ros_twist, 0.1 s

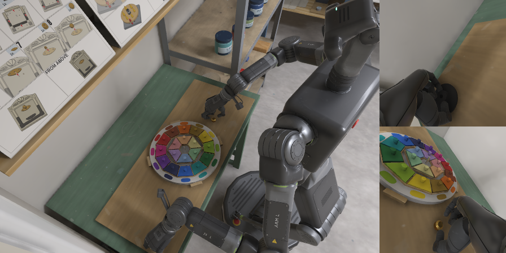R 395 44 31, 0 0 -100, 59 81 0, 20, tips 17 22 106, 17 71 107, 6 43 74, -10 41 66, -21 39 60. L 189 601 13, 0 0 -100, -21 -98 0, 12, tips 17 -26 106, 18 -65 107, 7 -43 72, -10 -40 64, -21 -39 58. Base. Camera -84 637 1051, 43 -39 -82, -73 -68 -6

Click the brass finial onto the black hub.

right_twist: {linear: {x: 0.000, y: 0.000, z: 0.000}, angular: {x: 0.00, y: 0.00, z: 0.00}}
right_gripper: {position: 0.021}
right_thumb: {thumb_x: 0.000, thumb_y: 0.000, thumb_z: 0.000}
right_index: {index_x: 0.000, index_y: 0.000, index_z: 0.000}
right_middle: {middle_x: 0.000, middle_y: 0.000, middle_z: 0.000}
right_ring: {ring_x: 0.000, ring_y: 0.000, ring_z: 0.000}
right_little: {little_x: 0.000, little_y: 0.000, little_z: 0.000}
left_twist: {linear: {x: -0.002, y: -0.001, z: 0.044}, angular: {x: 0.00, y: 0.00, z: 0.00}}
left_gripper: {position: 0.000}
left_thumb: {thumb_x: 0.000, thumb_y: 0.000, thumb_z: 0.000}
left_index: {index_x: 0.000, index_y: 0.000, index_z: 0.000}
left_middle: {middle_x: 0.000, middle_y: 0.000, middle_z: -0.014}
left_ring: {ring_x: 0.000, ring_y: 0.000, ring_z: -0.013}
left_little: {little_x: 0.002, little_y: -0.010, little_z: -0.013}
cmd_vel: {linear: {x: 0.000, y: 0.000}, angular: {z: 0.00}}
